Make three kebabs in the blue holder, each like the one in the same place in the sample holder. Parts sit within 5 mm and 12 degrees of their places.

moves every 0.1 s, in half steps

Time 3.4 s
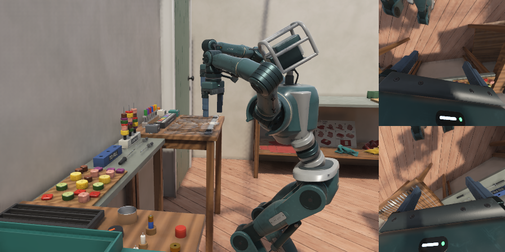C513 R526548671500600500447500415110e590507706 L522564581500600500448500415110e558523517

R500500500500500500460 L500500500500500500460
R495510506498510502460 L500500500500500500460
R488528517494524503460 L500500500500500500460
R481550532489542507460 L500500500500500500460
R474568541487558511460 L500500500500500500460
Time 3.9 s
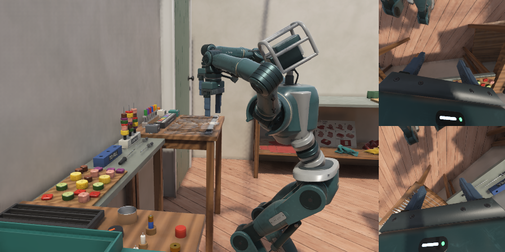C513 R523556676496600496430494429078e591509710 L522564581500600500448500415075e558523516

R473578545483568512460e519516548 L500500500500500500466
R475582544479572510460e521516548
R482584538475572507460e521520548
R487584533473572507461e521522546
R493582527471572505500e523522545
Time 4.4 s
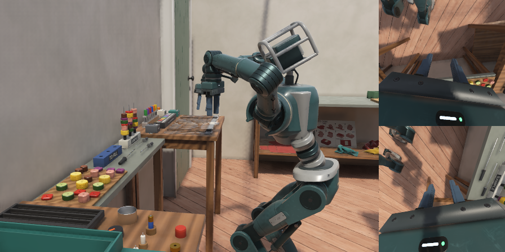C513 R518578686481597483403479488033e596514723 L522564581500600500448500415046e558523516

R497578524468568503500e522520541
R504576519466566500500
R509572513464564500500
R509558507468554499500
R508540505476538497500
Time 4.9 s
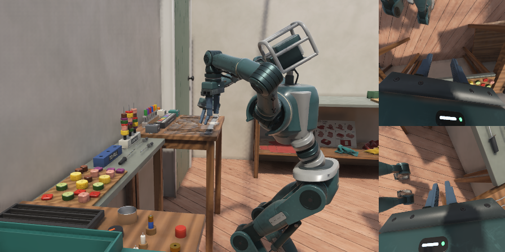C513 R519595689467589469413484546016e602519732 L522564581500600500448500415046e558523516

R506522503486522499500
hold
R500502500500502500500
hold
hold
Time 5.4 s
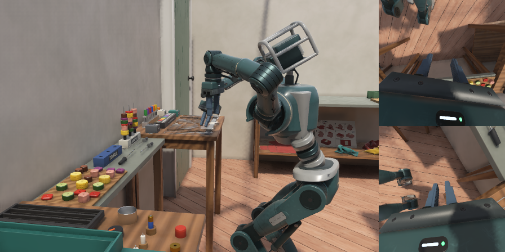C513 R520597690465588468416486552016e602520733 L522564581500600500448500415046e558523516

hold
L498500500500496500500
L494502499502492500500
L490506497504486500500e499512494
L488508497508480503500e497522490
L484510496510472503500e495526487
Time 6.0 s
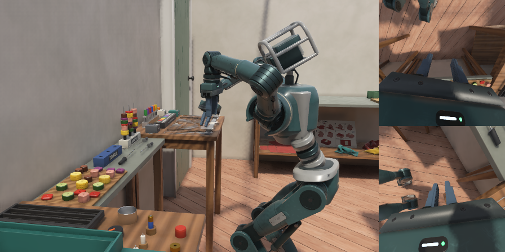C513 R520597690466588468416486552016e602520733 L521565581499600503456502410046e558525515

L482512498510468501500e495526487
L478514498510464501500e493528487
L474516499512458501500e491532487
L472520501514454499500e490538485
L470524503516450498500e485544486
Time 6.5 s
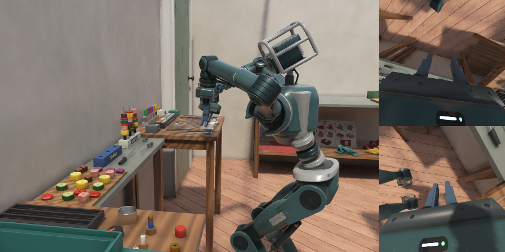C513 R520597690465588468416486552016e602520733 L515569581496599513490512401046e556533512

L467524505516448498500e483546488
L465526508517444496500e481546490
L464528514519442494500e477548494
L462530520519440492500e472548497
L461530526519440490500e468548501
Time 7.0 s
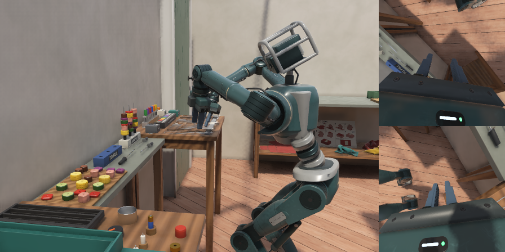C513 R520597690465588468416486552016e602520733 L506576584491596525539527412046e550546510

L462530532519440488500e463548506
L462528538519440488500e461548508
L463528544520438486500e458540514
L463526550518440486500e454534517
L466524555518442486500e454528521
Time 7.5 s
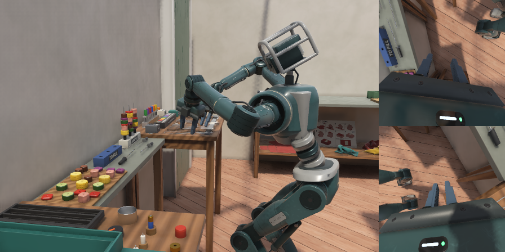C513 R520597690465588468416486552016e602520733 L496584594486592535581531451046e540557513

L468522559518442486500
L469518561518444486500
Re500500500 L471514563515446488500e450512535
L473510566515446490500e452504539
Re502498500 L475506568515444490500e454492539
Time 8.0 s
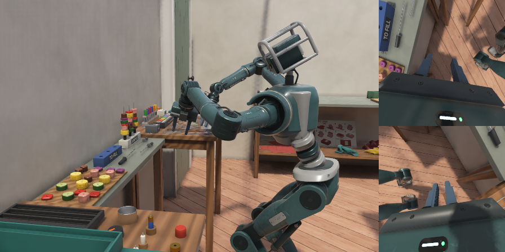C513 R520597690465588468416486552016e602520733 L488588610478589540597524499046e527561522

L479506566515448490500e458488540
L479500562515452494500e462486538
L482500558515454495500e464482540
L484498555514456497500e470474535
L485494551516458498500e474470535
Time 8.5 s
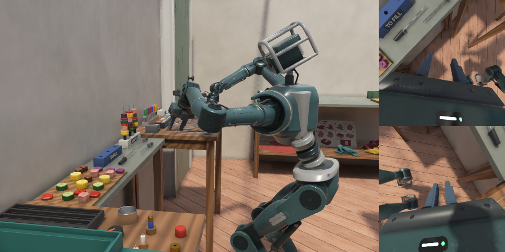C513 R520597690465588468416486552016e602520733 L484588627466586539589515543046e517556533

L485492545516462500500e478468536
L486492539514464501500e480468534
L486492535514466501500e485466531
L487490531514470501500e489466527
L485488527514472503500e491468525
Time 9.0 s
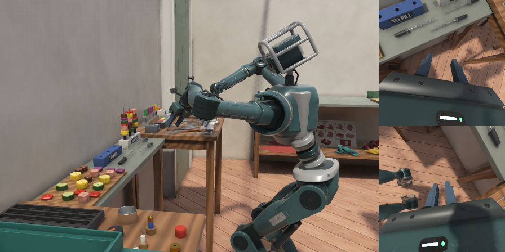C513 R520598690466588468416486552016e602520733 L480586637454580538571508570046e512548541

L488488521514476503500e496468520
L488490517512478503500e498468516
L489490513510482505500e498474516
L491492511510484505500e499480514
L493492509508488503500e499484512
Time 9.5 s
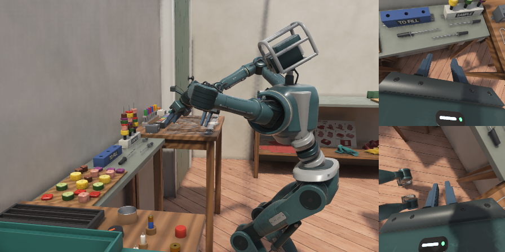C513 R520597690465588468416486552016e602520733 L477584641444575536557502582046e511540546

L495494508506490503500e499488510
L496496504e501488506
L498498502502496500500
hold
hold
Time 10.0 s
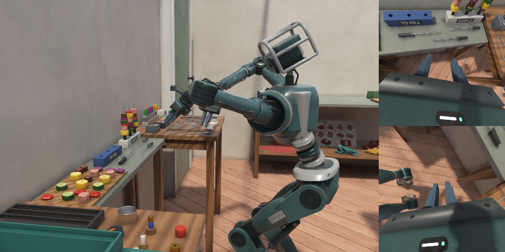C513 R520597690466588468416486552016e602520733 L476583642442573535552500585046e511538548

hold
B502502502
B507506507
B513512514
B520518521
B526524527
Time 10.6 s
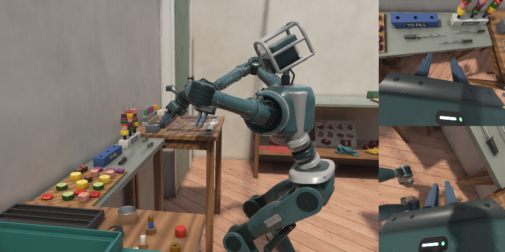C513 R511597685466588467414486549016e592520731 L469583636441573533549500587046e508538543

B532529532
B535533537
R500500500 B538537540
B540539542
B541539543
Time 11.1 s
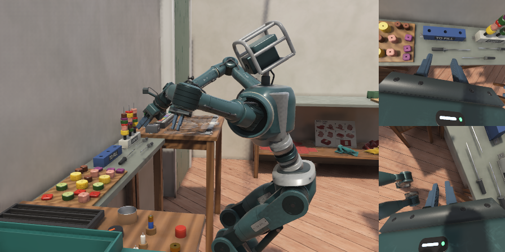C513 R479597664471588462408486537016e553520721 L444583610437573525537500593046e495538522

B540538543
B538536541
B535533537
B532530533
B528526529
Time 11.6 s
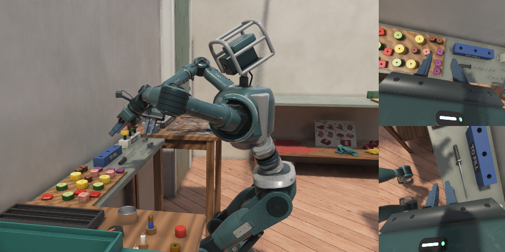C513 R448597637477588459404486524016e514520704 L422583579434573516523500597046e484538500

B522520523
B515514516
B508508509
hold
hold
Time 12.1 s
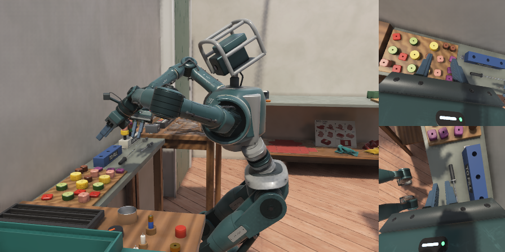C513 R438597626479588458403486518016e500520697 L414583566433573512518500598046e481538491

hold
hold
hold
R489516505
R477532510
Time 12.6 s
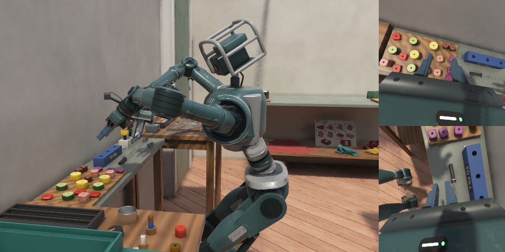C513 R438598627479588458403486519016e500521697 L415583567433573512518500598046e481538491

R464550514
R458554516
R464548514
R473534509
R483522506
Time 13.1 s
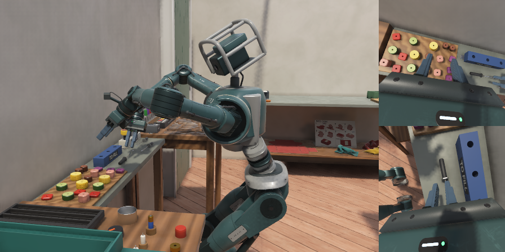C513 R429610630480588458403486518016e493530697 L415583567433573512518500598046e481538491

R489514505
hold
hold
R500500500
hold
hold
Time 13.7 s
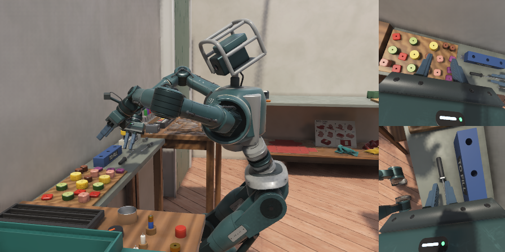C513 R428612631479588458403486519016e492532696 L415583567433573512518500598046e481538491

R496516500
R494532499
R492542501
R494540501e489534505
R494534501
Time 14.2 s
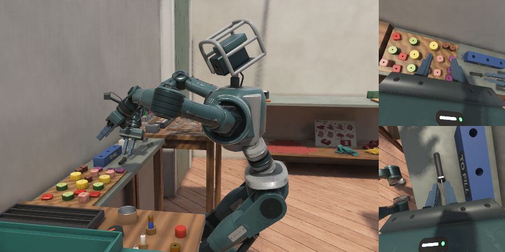C513 R426620631480588458403486518016e490537696 L415583567433573512518500598046e481538491

R496528504
R498516502
hold
hold
hold
R500500500500500500484
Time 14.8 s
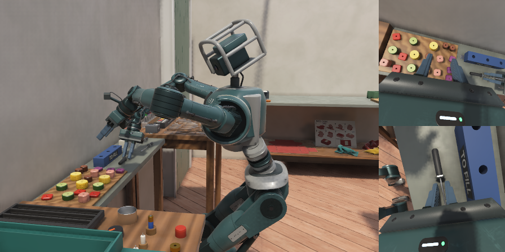C513 R426623632479588458403486519016e489540696 L415583567433573512518500598046e481538491

hold
hold
hold
hold
hold
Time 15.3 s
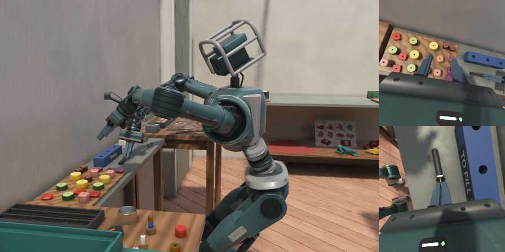C513 R426623632479588458403486519002e489540696 L415583567433573512518500598046e481538491

hold
hold
R502478498502498502500
R502456496506494505500
R499438492511490509500
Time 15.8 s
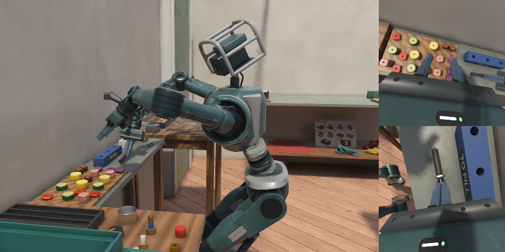C513 R426619631479589459403484516002e490537696 L415583567433573512518500598046e481538491

R495440489517484512500
R491452487524476519500
R489466489532470523500
R485476488535466526500e496466459
R481476486535466526500e496474459
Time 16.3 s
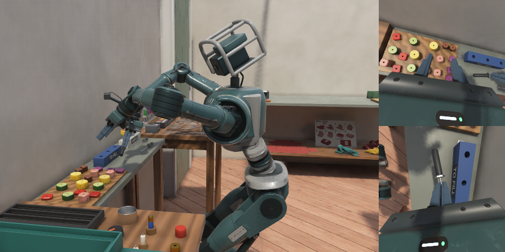C513 R424608629471592475406467489002e490526688 L415583567433573512518500598046e481538491

R480478484535466528500e497474455
R480478484535466528500e496480459
R480476482535466528500e496484465
R480476482535466526500
R478476482535466526500e500482460
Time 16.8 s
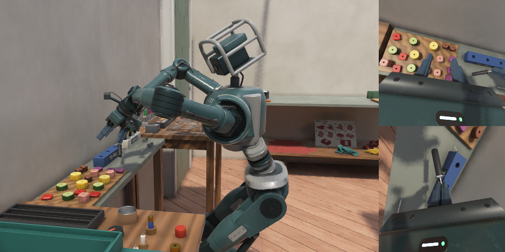C513 R418602624454588493425457450002e489521678 L415583567433573512518500598046e481538491

R478474482537466528500e497490468
R478474482537466528500e499492470
R478474480535466526500e504486466
R480474480535466526500e503486468
R480474480535466526500e498496480
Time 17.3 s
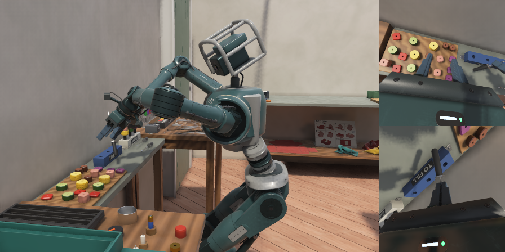C513 R412595619435576503456465417002e489518669 L415583567433573512518500598046e481538491

R478474480535466528500e498498482
R478476478535466528500e500496478
R478480480535466526500e495504487
R478486484534466526500e490514497
R471496485528472521500e484526502
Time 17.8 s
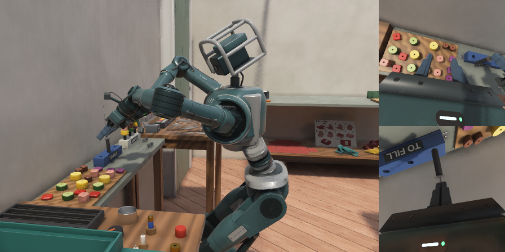C513 R406589614418557502490489401002e488519666 L415583567433573512518500598046e481538491

R469504489520480516500e479534504
R475508491513488509500e484528502
R484510498507494507500
R492506499
R496502500500498500500
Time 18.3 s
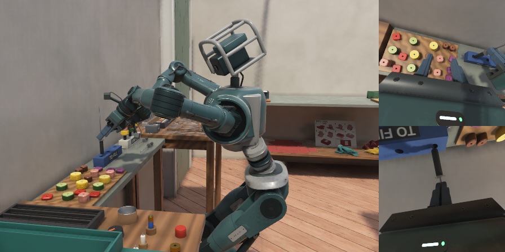C513 R401591612413549499501500400002e485525666 L415583567433573512518500598046e481538491

hold
R500500500500500500500
hold
hold
hold
R500502500
